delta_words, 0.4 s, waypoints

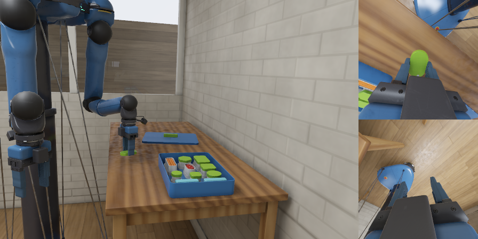R -386 327 679, 0 100 0, -36 0 -93, 62. L -219 374 1176, 0 100 0, -58 0 81, 42. Base. Camera 434, 1 18 98, 100 -4 0

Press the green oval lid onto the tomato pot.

R right 1 near 1 L right 70 up 30 near 30 ccw 16 close 10 B500500500
